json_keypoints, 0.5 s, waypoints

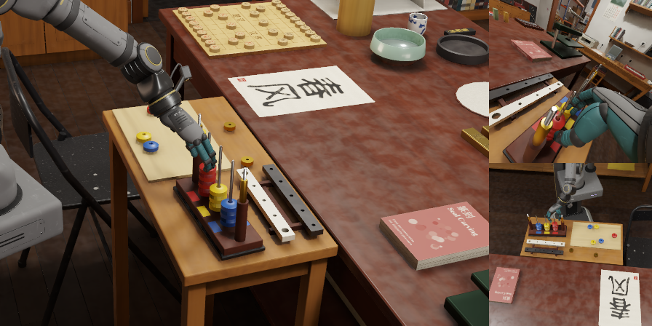R 410 -223 113, 32 -5 -95, -13 -99 0, 41, tips 13 13 104, 20 66 106, 5 66 105. Base. Camera -472 -1236 944, 60 60 -53, 74 -67 6
{"arm": {"points": [371.6, -217.1, 225.9, 414.5, -192.6, 112.4, 406.4, -252.6, 112.6], "thumb": [12.5, 12.8, 104.4], "index": [20.3, 66.1, 105.8], "middle": [5.3, 65.9, 105.4]}, "base": [0.0, 0.0, 0.000]}

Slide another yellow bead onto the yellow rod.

{"arm": {"points": [344.2, -148.4, 224.1, 384.3, -117.9, 110.6, 382.1, -181.9, 110.7], "thumb": [12.5, 10.8, 104.4], "index": [20.3, 67.1, 105.8], "middle": [5.3, 67.9, 105.4]}, "base": [0.1, 0.2, 0.000]}
